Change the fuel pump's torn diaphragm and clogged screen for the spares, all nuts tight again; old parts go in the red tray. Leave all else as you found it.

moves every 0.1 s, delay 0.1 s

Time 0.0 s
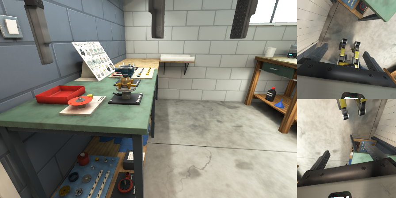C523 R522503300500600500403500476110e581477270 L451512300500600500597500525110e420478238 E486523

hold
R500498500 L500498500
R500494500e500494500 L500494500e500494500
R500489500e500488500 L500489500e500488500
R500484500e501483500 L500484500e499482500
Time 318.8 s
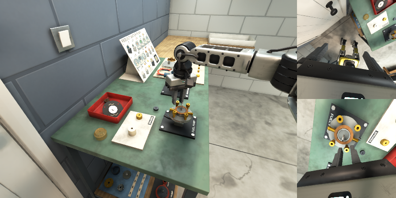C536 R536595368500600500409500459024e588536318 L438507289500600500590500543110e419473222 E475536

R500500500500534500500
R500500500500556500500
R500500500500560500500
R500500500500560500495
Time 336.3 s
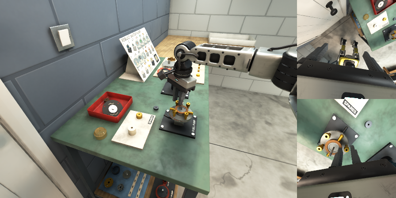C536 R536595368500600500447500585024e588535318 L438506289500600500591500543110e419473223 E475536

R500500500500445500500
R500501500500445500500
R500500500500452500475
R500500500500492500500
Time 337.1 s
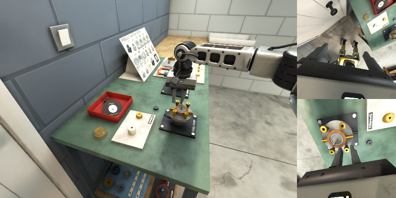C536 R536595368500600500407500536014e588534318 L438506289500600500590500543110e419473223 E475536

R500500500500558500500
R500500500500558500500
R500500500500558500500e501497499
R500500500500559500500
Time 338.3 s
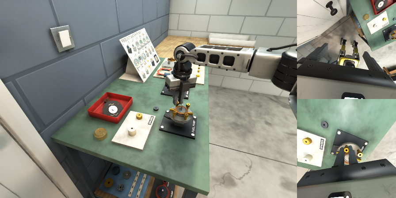C536 R536596368500600500599500517014e588535318 L438507289500600500590500543110e418473222 E475536

R501500500500558500500e499496500
R501500500500550500500
R501500500500539500500
R501500500500522500500
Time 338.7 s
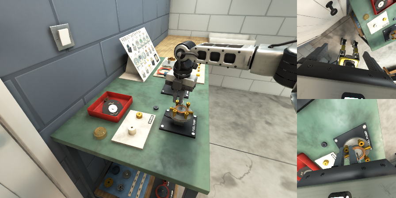C536 R536595368500600500581500441015e588532318 L438506289500600500590500543110e419473223 E475536

R500500500500508500500
hold
hold
R500500500500519500500
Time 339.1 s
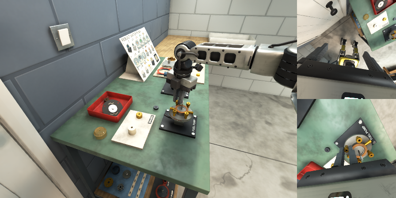C536 R536595368500600500567500426015e588532318 L438506289500600500591500543110e419473223 E475536

R500500500500535500500
R500500500500526500500
hold
R500500500500502500500
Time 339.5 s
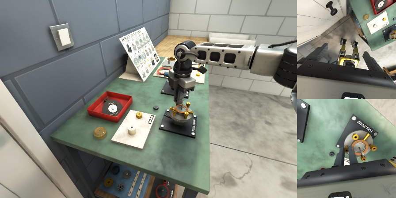C536 R536595368500600500541500409014e588532318 L438506289500600500591500543110e419473223 E475536

hold
R500500500500501500512
hold
hold
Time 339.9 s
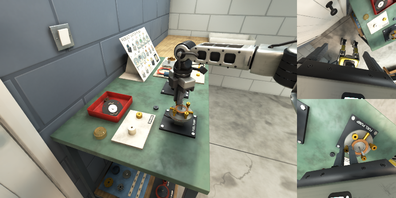C536 R536595368500600500540500408015e588532318 L438506289500600500590500543110e419473223 E475536

hold
R500498500
R500491500
R500482500
R498474500500499500500
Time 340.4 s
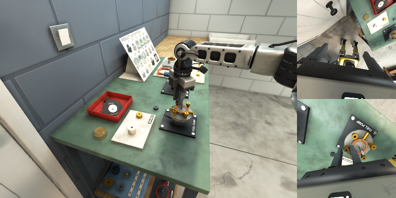C536 R536593368500600500539500408026e588532318 L438506289500600500590500543110e419473223 E475536

R494471499500496500504
R479478499499488500500
R463487499500479500503
R453494498500473500500
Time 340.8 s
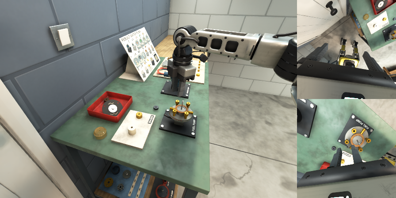C536 R534583368500600500543500410030e585528319 L438506289500600500590500543110e419473223 E475536

R449498498500471500504
R449501498500470500500
R450503498500471500503
R456512498500474500500
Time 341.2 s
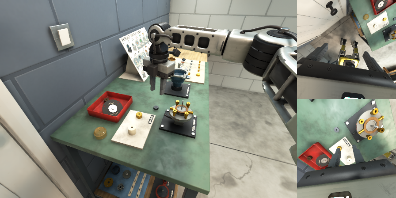C536 R511581367500600500579500439037e569528325 L438506289500600500590500543110e419473223 E475536

R463523498500479500500
R477533499501487501500e480512503
R490538500501494501500
R498536501
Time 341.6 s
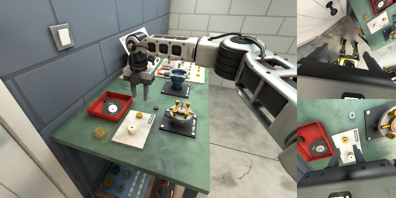C536 R495590366500600500594500466040e555532326 L438506289500600500591500542110e419473223 E475536

R500531500500500500500
R500522500
R501514500
R500506500
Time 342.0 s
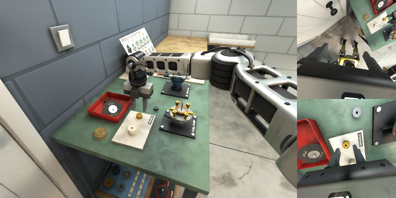C536 R494604366500600500595500468040e554538327 L438507289500600500590500543110e419473222 E475536

R500502500
R500500500
hold
R500501500
R499506500
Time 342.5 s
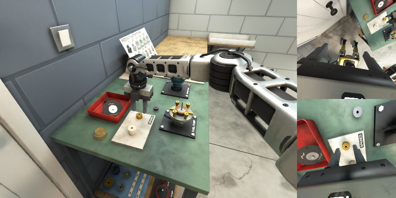C536 R494606367500600500595500467040e553539327 L438506289500600500590500543110e419473223 E475536

R498511500
R499513500
R500513500
R500511500
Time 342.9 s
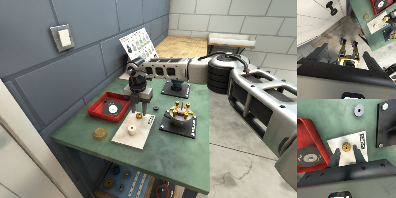C536 R494610366500600500595500468040e552541326 L438506289500600500590500543110e419473223 E475536

R500508500
R499504500
hold
R500500500
